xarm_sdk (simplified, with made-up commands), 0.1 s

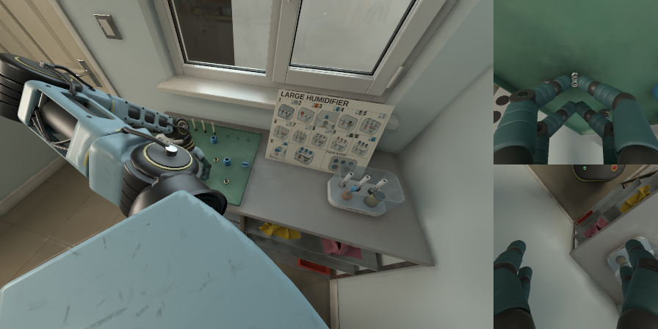R 431 -197 335, 0 0 -100, 0 100 0, 112, tips 19 -66 131, 19 66 131, -19 66 131, -19 -66 131. L 177 484 29, 7 -37 -93, 98 18 0, 4, tips 19 9 130, 19 -11 131, -19 -5 131, -19 6 131. Base. Head 54 52. Camera 96 62 604, 36 50 -79, 81 -59 0
right.set_servo_cartesian([431.5, -197.1, 334.7, -180.0, 0.0, 179.9])
right.set_gripper_position(850)
right.move_thumb(18.6, -65.9, 131.2)
right.move_index(18.6, 65.7, 131.2)
right.move_middle(-18.6, 65.7, 131.2)
right.move_ring(-18.6, -65.7, 131.2)
left.set_servo_cartesian([176.7, 484.2, 28.6, 180.0, 21.8, 100.2])
left.set_gripper_position(30)
left.move_thumb(18.5, 8.7, 130.4)
left.move_index(18.6, -11.5, 130.5)
left.move_middle(-18.6, -5.5, 131.2)
left.move_ring(-18.6, 6.3, 131.1)
base.move(0.0, 0.0, 0.0)
head.move(53.9, 52.0)

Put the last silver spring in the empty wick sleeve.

right.set_servo_cartesian([431.4, -197.0, 334.7, -180.1, 0.0, 179.9])
left.set_servo_cartesian([176.5, 483.8, 33.8, 180.0, 21.8, 100.2])
left.set_gripper_position(0)
left.move_thumb(18.5, 4.6, 128.7)
left.move_index(18.6, -4.7, 127.7)
left.move_middle(-18.6, 4.4, 127.5)
left.move_ring(-18.6, -1.9, 127.1)
base.move(-0.1, 0.1, 0.0)
